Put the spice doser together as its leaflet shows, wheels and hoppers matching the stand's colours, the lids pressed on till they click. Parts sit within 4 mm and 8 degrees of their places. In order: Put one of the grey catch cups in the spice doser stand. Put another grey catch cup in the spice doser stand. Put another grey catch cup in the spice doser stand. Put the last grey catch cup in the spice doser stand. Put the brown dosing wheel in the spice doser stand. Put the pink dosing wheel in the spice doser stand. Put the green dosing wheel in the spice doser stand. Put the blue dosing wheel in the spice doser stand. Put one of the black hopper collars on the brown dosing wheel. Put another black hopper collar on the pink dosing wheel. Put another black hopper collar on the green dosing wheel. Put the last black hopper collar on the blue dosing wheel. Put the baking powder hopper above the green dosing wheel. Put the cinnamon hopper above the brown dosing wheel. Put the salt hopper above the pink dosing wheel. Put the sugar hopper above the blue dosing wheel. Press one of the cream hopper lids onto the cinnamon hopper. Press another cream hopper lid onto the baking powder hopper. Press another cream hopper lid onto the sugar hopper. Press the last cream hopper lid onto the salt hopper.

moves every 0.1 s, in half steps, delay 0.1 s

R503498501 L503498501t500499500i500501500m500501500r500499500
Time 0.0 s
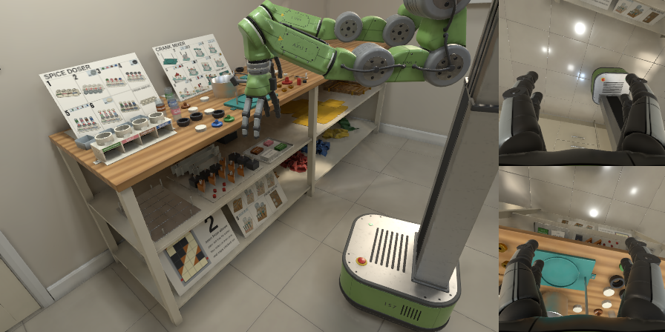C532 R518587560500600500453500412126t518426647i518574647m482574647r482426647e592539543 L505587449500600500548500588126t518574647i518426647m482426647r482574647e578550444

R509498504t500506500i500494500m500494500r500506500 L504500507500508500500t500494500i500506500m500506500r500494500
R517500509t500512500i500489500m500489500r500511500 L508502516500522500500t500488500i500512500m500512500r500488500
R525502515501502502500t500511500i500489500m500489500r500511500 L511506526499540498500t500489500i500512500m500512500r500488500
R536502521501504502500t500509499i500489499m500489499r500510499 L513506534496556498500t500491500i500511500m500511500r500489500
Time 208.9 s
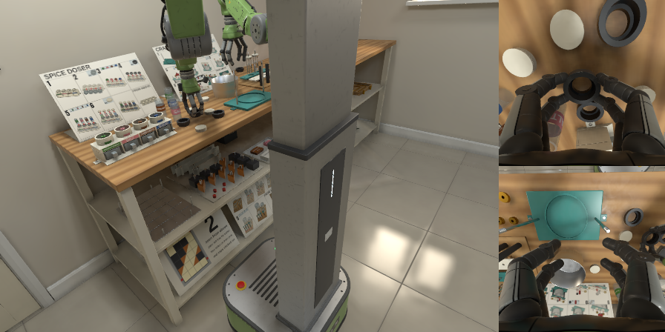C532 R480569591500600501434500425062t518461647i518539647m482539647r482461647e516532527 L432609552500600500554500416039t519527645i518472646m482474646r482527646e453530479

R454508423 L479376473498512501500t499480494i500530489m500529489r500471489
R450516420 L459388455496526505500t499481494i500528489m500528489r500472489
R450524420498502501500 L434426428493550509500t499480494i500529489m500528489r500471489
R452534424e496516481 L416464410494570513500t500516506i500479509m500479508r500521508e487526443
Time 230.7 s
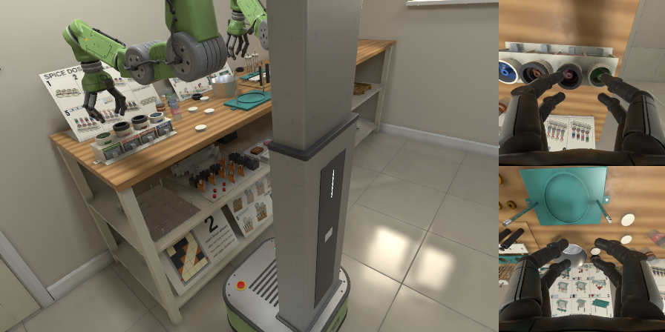C532 R482564593481597517433500426038t519473647i518527646m482527647r482474647e523536519 L373583487498600502435500424055t518535647i518465647m482465647r482535647e437535442

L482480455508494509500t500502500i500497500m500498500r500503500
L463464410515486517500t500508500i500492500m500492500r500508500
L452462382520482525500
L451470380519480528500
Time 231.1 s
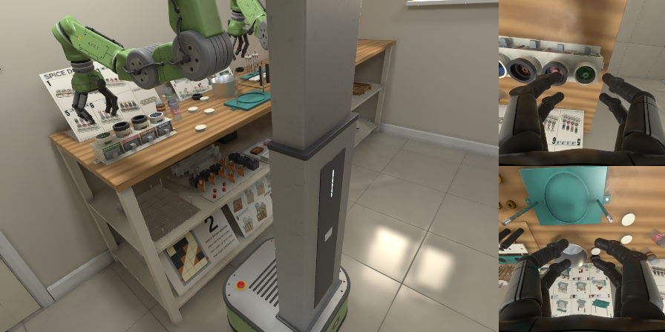C532 R482564594481597517433500426038t519473647i518527646m482527647r482474647e523536519 L368579476490599509440501420064t518540647i518460647m482461647r482540647e439537436

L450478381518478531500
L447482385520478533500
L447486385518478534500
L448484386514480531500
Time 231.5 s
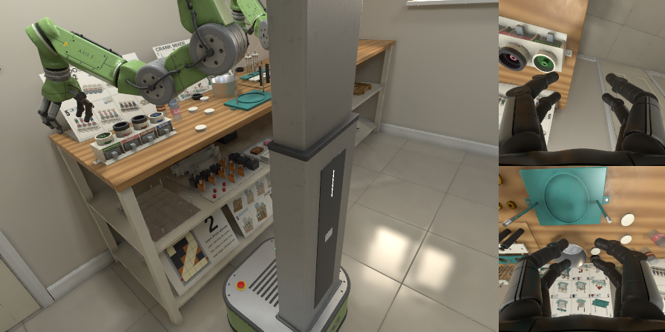C532 R482564593481597517433500426038t519473647i518527646m482527647r482474647e523536520 L357574452466592519452501412070t518543647i518457647m482457647r482543647e447543425

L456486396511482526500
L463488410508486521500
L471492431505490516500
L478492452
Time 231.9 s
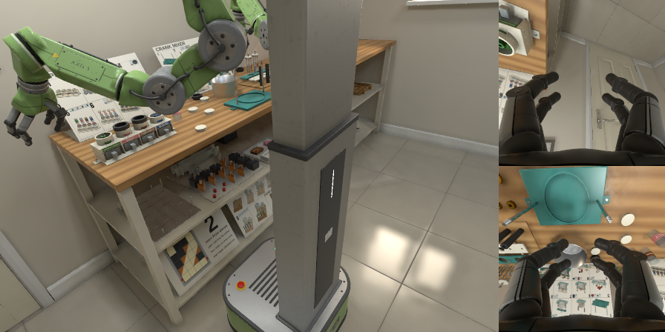C532 R482564593481597517433500426038t519473647i518527646m482527647r482474647e523536520 L347572432450584521462501407070t518543647i518457647m482457647r482543647e451548419

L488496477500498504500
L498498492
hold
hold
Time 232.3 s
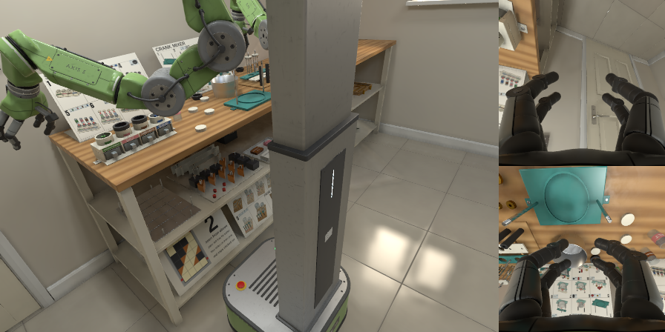C532 R482564593481597517433500426038t519473647i518527646m482527647r482474647e523536520 L345571428447582521463500407070t518543647i518457647m482457647r482543647e450548418

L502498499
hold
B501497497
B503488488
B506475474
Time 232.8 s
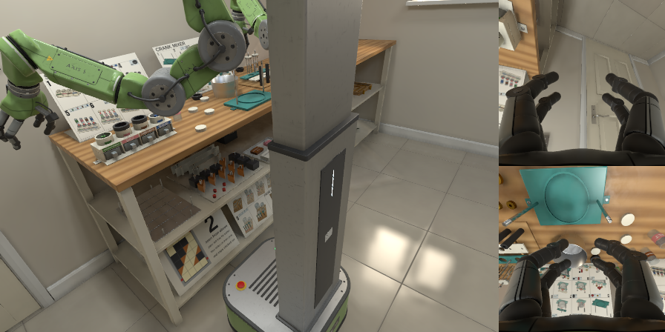C532 R482564593481597517433500426038t519473647i518527646m482527647r482474647e523536520 L345571428447582521463500407070t518543647i518457647m482457647r482543647e450548418

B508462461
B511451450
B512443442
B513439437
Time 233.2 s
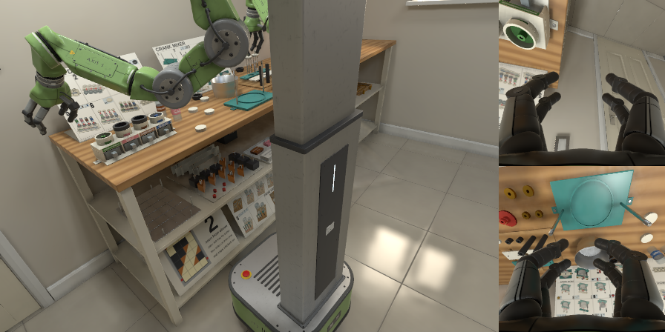C532 R504563608483597519426500433038t519473647i518527646m482527647r482474647e538536531 L351571457449582527454501411070t518543647i518457647m482457647r482543647e455548437

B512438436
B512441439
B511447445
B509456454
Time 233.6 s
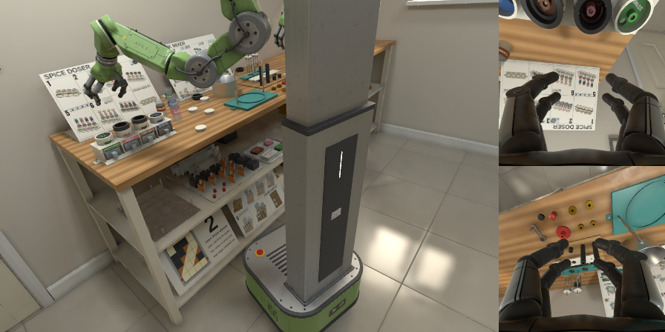C532 R547564631486597521415500447038t519473647i518527646m482527647r482474647e566536548 L370571509455582535439500420070t518543647i518457647m482457647r482543647e468548470

B507467465
B504480479
B503491490
B506491489
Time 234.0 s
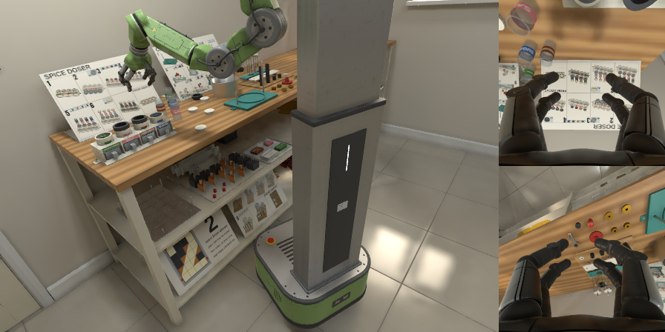C532 R575564639488597522410499456038t519473647i518527646m482527647r482474647e584536555 L386570537458582539431500427070t518543647i518457647m482457647r482543647e478548488

B514481477
B521468463
B527457451
B532449442
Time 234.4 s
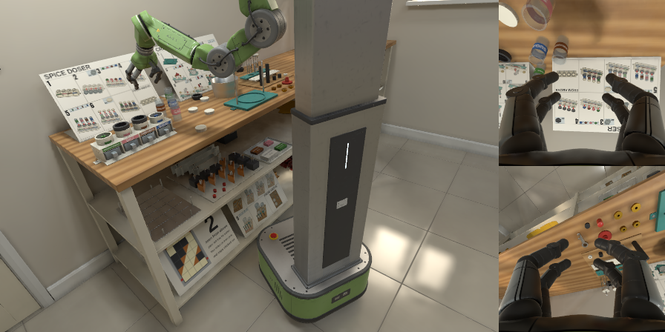C532 R585562642491597524408501462038t519473647i518527646m482527647r482474647e592536560 L390572551462582543427502432070t518543647i518457647m482457647r482543647e483548500

B535444436
B534444435
B532447439
B529453445
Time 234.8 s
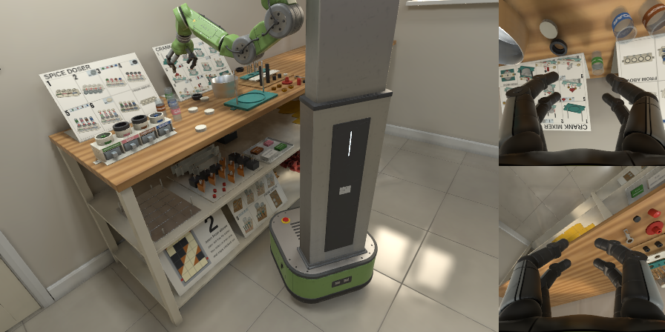C532 R629565658494597524402499478038t519473647i518527646m482527647r482474647e619536573 L421571603469582547416500445070t518543647i518457647m482457647r482543647e500548532

B524461455
B517472467
B510485481
B506494490
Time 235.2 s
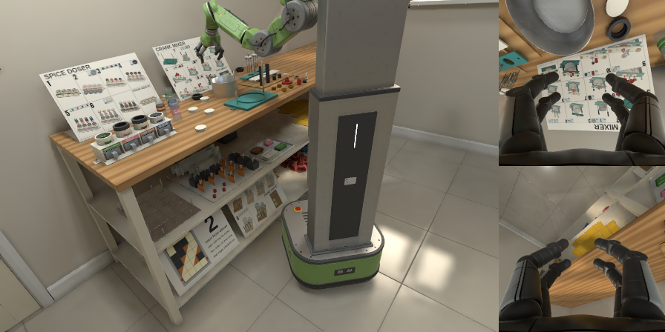C532 R661564662497597525400499491038t519473647i518527646m482527647r482474647e640536579 L448571634475582551410500457070t518543647i518457647m482457647r482543647e517548554

B511494488
B521488476
B533480461
B542473450
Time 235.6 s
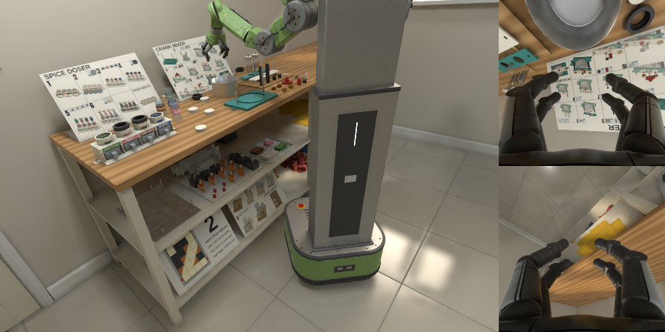C532 R668562661499597526400501496038t519473647i518527646m482527647r482474647e645536582 L454571643478582553408501461070t518543647i518457647m482457647r482543647e522548563

B550468442
B553465438
B553465437
B550467440
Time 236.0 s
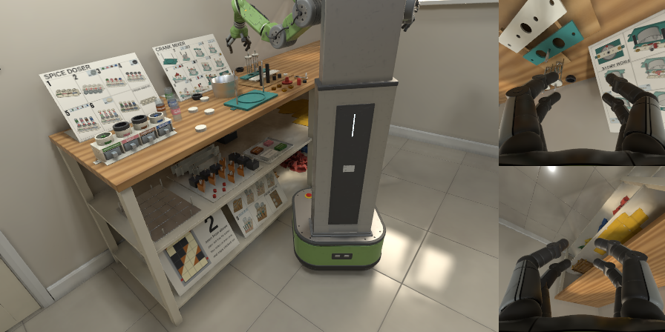C532 R701564668503597525401500511038t519473647i518527646m482527647r482474647e664536592 L487571684486582555403500476070t518543647i518457647m482457647r482543647e539548592

B545471445
B538476454
B529482466
B518489479
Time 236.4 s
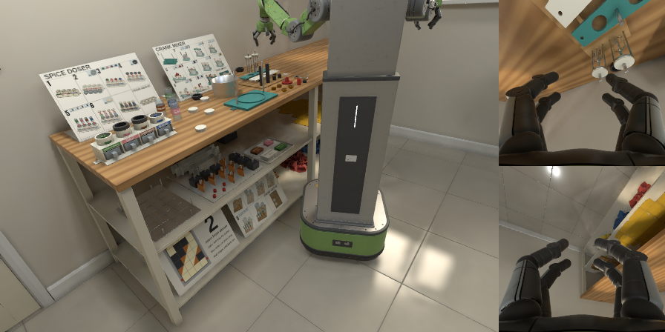C532 R732564668506597524404500527038t519473647i518527646m482527647r482474647e684536597 L523571716495582557400500491070t518543647i518457647m482457647r482543647e560548617

hold
hold
hold
hold
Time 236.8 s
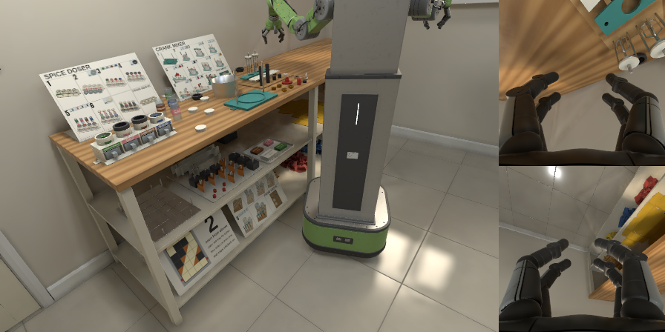C532 R740564667507597524405499530038t519473647i518527646m482527647r482474647e689536598 L533571723497582557400500495070t518543647i518457647m482457647r482543647e566548623

hold
hold
hold
hold
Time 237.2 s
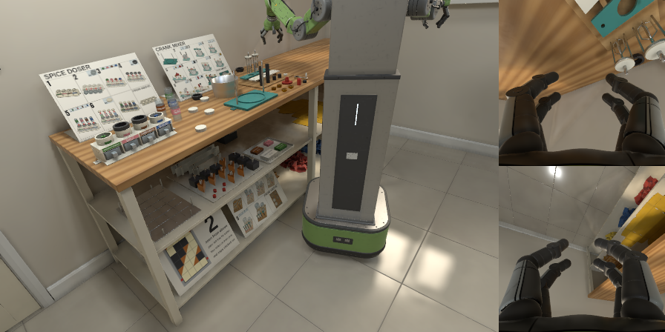C532 R739564667508597524405500530038t519473647i518527646m482527647r482474647e689536599 L531571723497582557400500495070t518543647i518457647m482457647r482543647e566548623

hold
hold
hold
R500506500e501506502 L500506500e499506503
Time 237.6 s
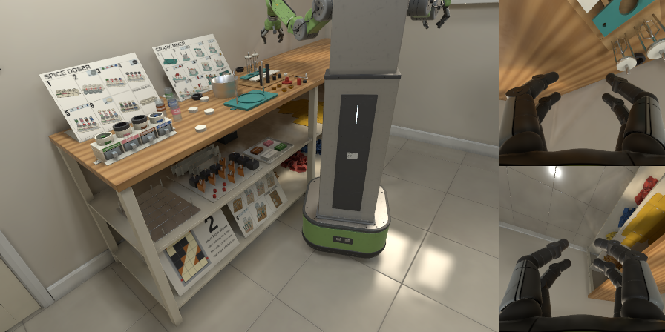C532 R739564667508597524405500530038t519473647i518527646m482527647r482474647e689536599 L532571723497582557400500495070t518543647i518457647m482457647r482543647e566548623

R501520502e501520502 L503520501e499520503
R502536499e501536502 L502536499e500536500
R501548497e500548500 L501546497e502546499
R500556496e499554498 L498556497e501550497
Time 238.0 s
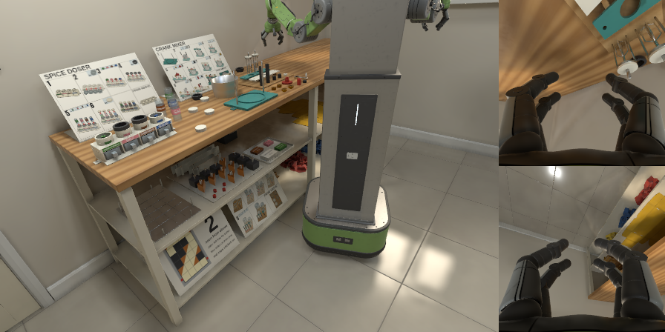C532 R739568667508597524405500530038t519473647i518527646m482527647r482474647e689540599 L532575723497582557400500495070t518543647i518457647m482457647r482543647e566552623

R498554497e499552498 L498554497e500550500
R499550498e500550500 L499550498e500550500
R499546498e501548502 L499544498e499548503
R499548498e501548502 L501546497e500548500
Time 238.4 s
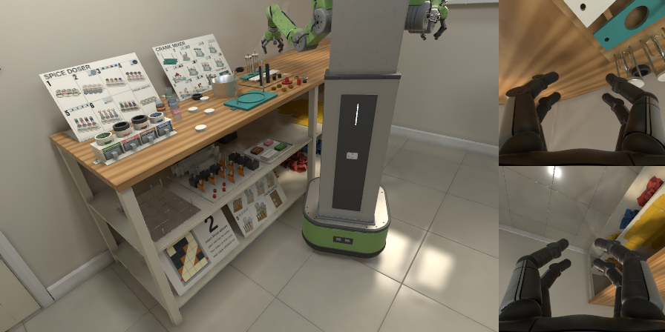C532 R739579667508597524405500530038t519473647i518527646m482527647r482474647e688551599 L532586723497582557400500495070t518543647i518457647m482457647r482543647e566562623

R501542497e501544502 L501542497e500546500
R501532497e502538503 L501532497e498542504
R501514497 L499516498e496528505
R499504498 Le498510504
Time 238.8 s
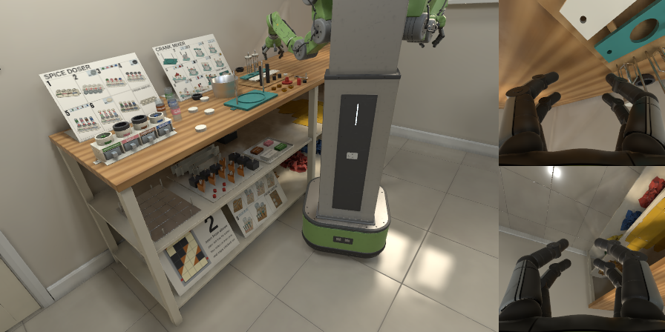C532 R739588667507597524405500530038t519473647i518527646m482527647r482474647e689560599 L532595723497582557400500495070t518543647i518457647m482457647r482543647e566572623

hold
hold
hold
L496480500
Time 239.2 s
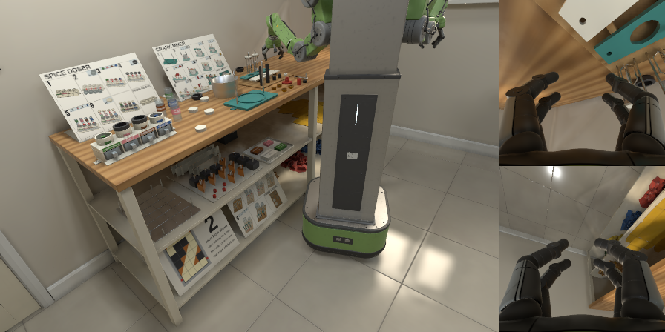C532 R739588667508597524405500530038t519473647i518527646m482527647r482474647e689561599 L532595723497582557400500495070t518543647i518457647m482457647r482543647e566573623

L485458506
L461440521
L434440535
L410446549
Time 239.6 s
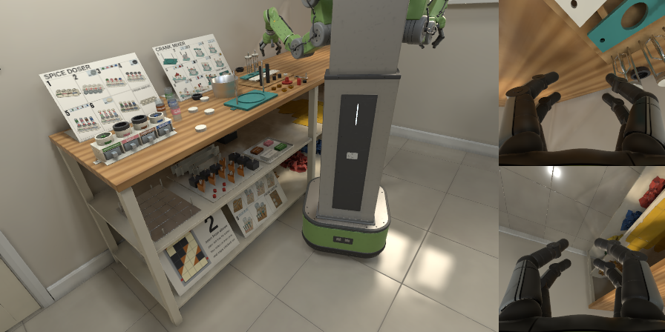C532 R739588667507597524405500530038t519473647i518527646m482527647r482474647e689561599 L527587726497582557400500495070t518543647i518457647m482457647r482543647e563570628

L393458559
L384470563
L383478565
L384496563
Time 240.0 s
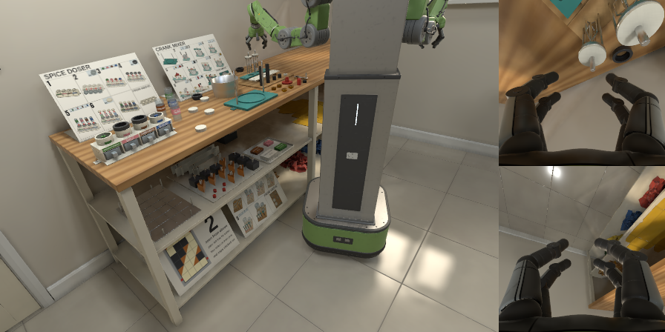C532 R739588667508597524405500530038t519473647i518527646m482527647r482474647e689561599 L505580738498582557400501495070t518543647i518457647m482457647r482543647e549559643

L385514562
L397548554
L415574544
L445592528
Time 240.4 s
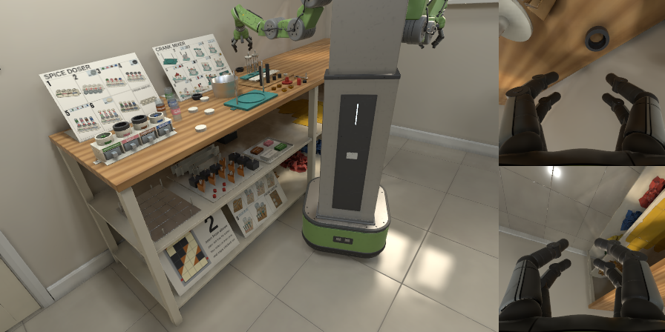C532 R739588667508597524405500530038t519473647i518527646m482527647r482474647e689561599 L483585750499583556400502496070t518543647i518457647m482457647r482543647e533548656

L469590514
L489576504
L497554499502498503500
L501532497
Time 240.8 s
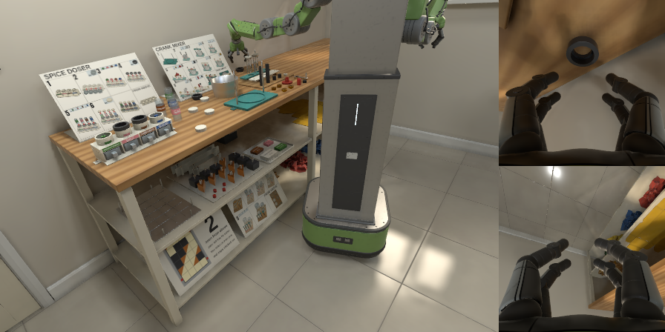C532 R739588667508597524405500530038t519473647i518527646m482527647r482474647e689561599 L476602754498582557400501495070t518543647i518457647m482457647r482543647e528547660

L503512498
hold
hold
hold
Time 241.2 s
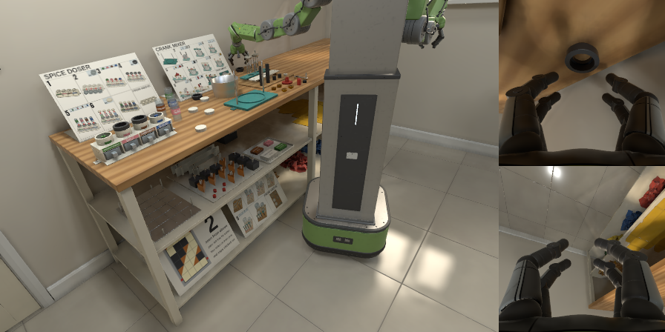C532 R739588667508597524405500530038t519473647i518527646m482527647r482474647e689561599 L476605754497582557400500495070t518543647i518457647m482457647r482543647e528549659

hold
hold
L503496498
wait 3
L502510499
L503522501
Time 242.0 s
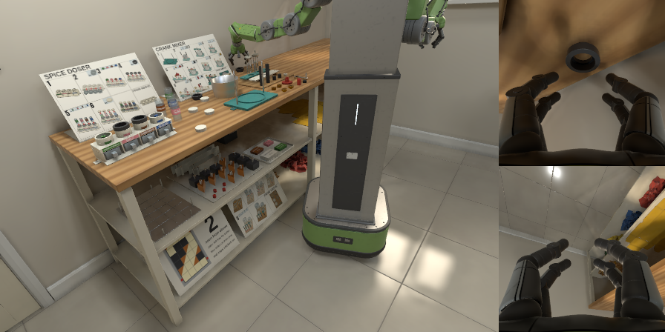C532 R739588667508597524405500530038t519473647i518527646m482527647r482474647e689561599 L477604754497582557400500495070t518543647i518457647m482457647r482543647e529549659

L502532499
L501530497
L501524497
L501516497
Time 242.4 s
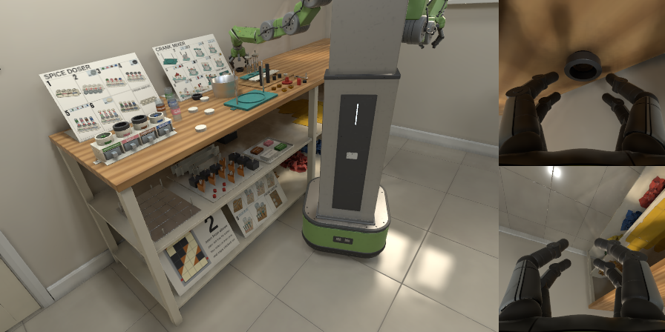C532 R739588667508597524405500530038t519473647i518527646m482527647r482474647e689561599 L477610754497582557400500495070t518543647i518457647m482457647r482543647e528550660

hold
L502500496
hold
hold
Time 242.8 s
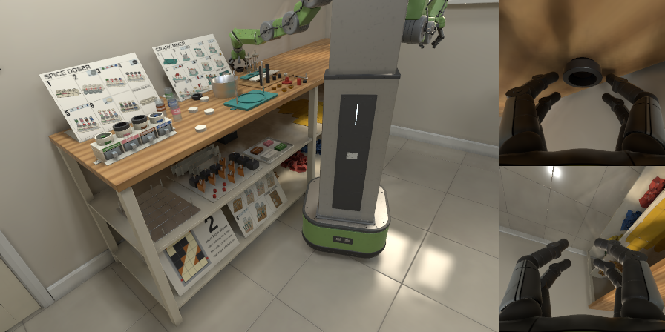C532 R739588667508597524405500530038t519473647i518527646m482527647r482474647e689561599 L477613754497582557400500495070t518543647i518457647m482457647r482543647e528551660

Lt500489500i500509500
Lt500488500i500512500
hold
Lt500495500
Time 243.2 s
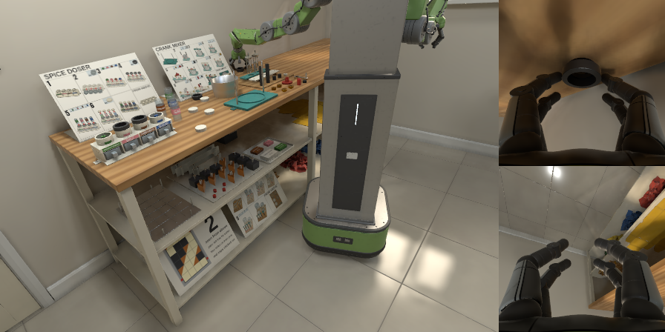C532 R739588667508597524405500530038t519473647i518527646m482527647r482474647e689561599 L477613754497582557400500495055t518535647i518464647m482457647r482543647e528551660

Lt500493500i500510499
Lt501490499i500514498
Lt501488498i500517497
Lt501486497i500518497
Lt500485495
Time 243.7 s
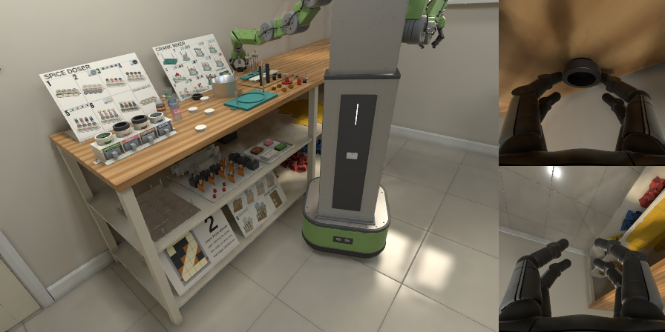C532 R739588667508597524405500530038t519473647i518527646m482527647r482474647e689561599 L477613754497582557400500495052t519533647i518465647m482457647r482543647e528551660

Lt499484494
hold
hold
R489496509t500498500i500502501m500503500r500497500 L501478497
